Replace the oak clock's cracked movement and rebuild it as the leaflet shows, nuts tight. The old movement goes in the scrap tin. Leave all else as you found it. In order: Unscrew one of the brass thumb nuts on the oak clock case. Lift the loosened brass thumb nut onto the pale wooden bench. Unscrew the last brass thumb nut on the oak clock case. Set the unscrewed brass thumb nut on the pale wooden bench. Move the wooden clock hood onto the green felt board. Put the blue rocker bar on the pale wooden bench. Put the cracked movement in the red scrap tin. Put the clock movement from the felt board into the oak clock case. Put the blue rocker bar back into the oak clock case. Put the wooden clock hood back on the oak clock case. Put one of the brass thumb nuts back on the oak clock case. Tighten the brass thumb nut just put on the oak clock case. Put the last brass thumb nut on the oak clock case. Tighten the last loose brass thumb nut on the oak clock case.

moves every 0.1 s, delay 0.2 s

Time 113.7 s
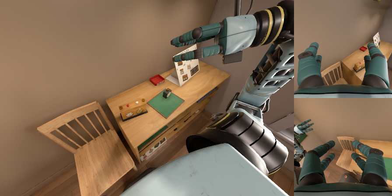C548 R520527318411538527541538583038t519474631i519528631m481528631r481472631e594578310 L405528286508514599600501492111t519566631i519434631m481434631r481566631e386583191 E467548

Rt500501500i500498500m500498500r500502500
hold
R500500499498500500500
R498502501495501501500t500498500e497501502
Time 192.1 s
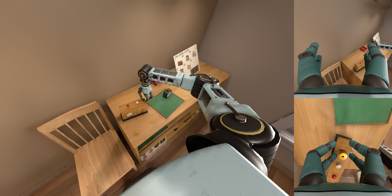C549 R498636372499600500558500419029t518477631i519523631m481524631r481476631e562574332 L405528286508514599600501492111t519566631i519434631m481434631r481566631e386583191 E467548

R499500487499571500500
R497499488499570500500
R495499489499570500500
R493499491500570500500
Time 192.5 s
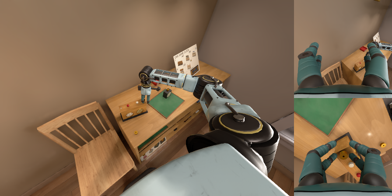C549 R498636368499600500478500403029t518477631i519523631m481524631r481476631e565575331 L405528286508514599600501492111t519566631i519434631m481434631r481566631e386583191 E467548

R492500493499571500500
R491500495499567500500
R494500497500547500500
R497499498500524500500
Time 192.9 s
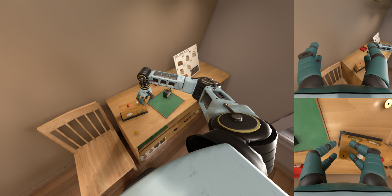C549 R496636365500600500412500452029t518477631i519523631m481524631r481476631e564577330 L405528286508514599600501492111t519566631i519434631m481434631r481566631e386583191 E467548

hold
hold
hold
R500501499t500506500i500495500m500494500r500506500
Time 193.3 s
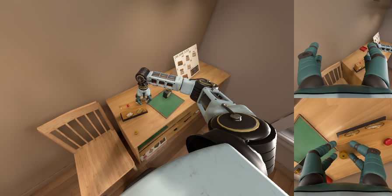C549 R494636365500600500400500491029t518477631i519523631m481524631r481476631e562578330 L405528286508514599600501492111t519566631i519434631m481434631r481566631e386583191 E467548

Rt500503500i500499500m500498500r500502500
R500501499500499500500t500505499i500493498m500493498r500508498
Rt500505500i500496500m500495500r500505500
R501500499500498500500r500505500
